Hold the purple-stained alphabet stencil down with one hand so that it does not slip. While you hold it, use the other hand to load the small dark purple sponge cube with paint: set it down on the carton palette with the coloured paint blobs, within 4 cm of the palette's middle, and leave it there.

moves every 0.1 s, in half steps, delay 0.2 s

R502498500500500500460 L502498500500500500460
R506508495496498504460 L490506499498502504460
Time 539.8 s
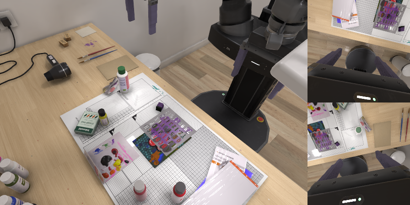C549 R492581408500600500436500577110e554503464 L575596349500600500436500577110e651498371

R511524483491494507460 L472518496495504508460
R516540471485490513500 L453532490493506509460
R521556460479486516500 L433544485491508513460
R526566452477486516460 L421552484491508517460
R530570446476486518460 L413556483488508519460
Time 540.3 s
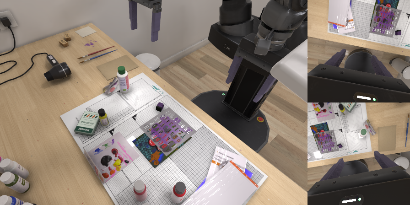C549 R494588403493599492432502573097e556502467 L567602347495600496439500579081e647499370

R533574444476484518465 L411558481489508517460
R533574444476484518500 L409558481489508517460
R533574444474486518500 L407560478488508519465
R533576444474486518500 L407558480488510519500
R530576446476484518500 L411562483488508519500
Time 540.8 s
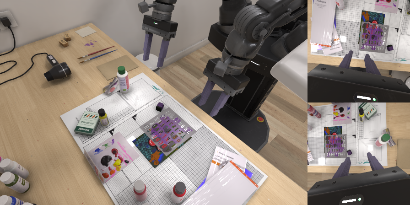C549 R503611386479592466420504561048e557501467 L540620341478597487446499584032e625508364

R528578448476484518500 L417568483488508519500
R520574453476484520500 L435570487488510519500
R511566463476486520500 L459568491488508519500
R506550476479488516500 L478556494491506517500
R501536488483490513500 L490540497493506513500
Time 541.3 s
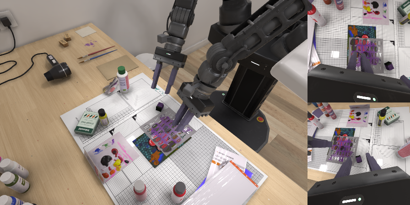C549 R509632372471578444412501547048e554508449 L520639337461590480454499589015e607520365

R498520496489494507500 L498522500495504508500
L500508500498502504500
R502500500
hold
hold
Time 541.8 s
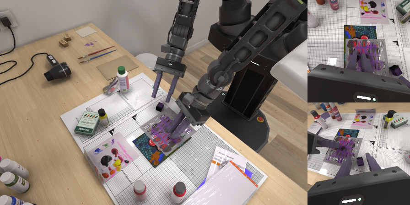C549 R509637370470571436410500543048e551513444 L519645336455587479457500590015e602522369

hold
L502498502
L504496502
hold
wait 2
L502502500
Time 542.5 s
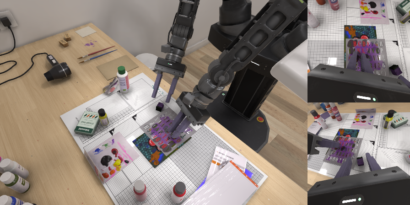C549 R509637370470571436410500543048e551513444 L519645336455587479457500590015e602522370

L502506500
L502506500
L502504502
L502502502
hold
L502502502
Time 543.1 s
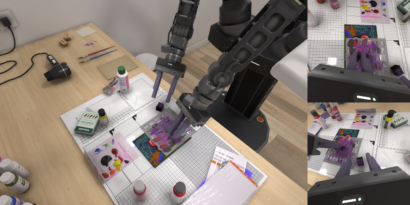C549 R509637370470571436410500543048e551513444 L519646336455587479457500590015e601523370

hold
L500500500
hold
hold
hold
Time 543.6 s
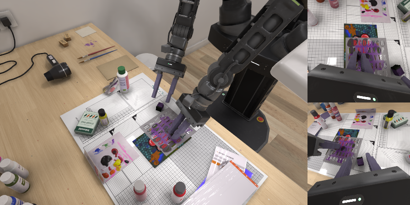C549 R509637370470571436410500543048e551513444 L519647336455587479457500590015e601523370

L502500502
hold
L502502500
L502502500
L502502500
hold
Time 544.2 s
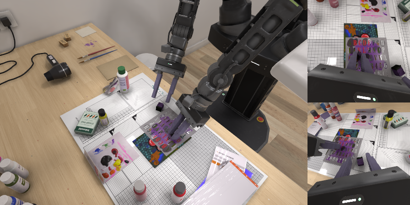C549 R509637370470571436410500543048e551513444 L519648336455587479457500590015e600523370

hold
L502500502
L502502502
hold
L502504500
hold
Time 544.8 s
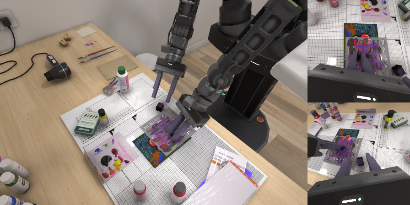C549 R509637370470571436410500543048e551513444 L519648336455587479457500590015e600523371

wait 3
R498514496500502502500
R496528494500504502500
R497534492500506500500
R498532494500506500470
R500524494
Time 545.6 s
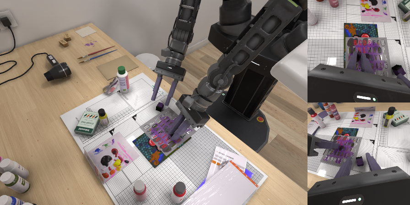C549 R508643369468571437411500546048e550516439 L519648336455587479457500590015e600524370

R500516496500502500500
hold
hold
L502502502
R502500500500500500497
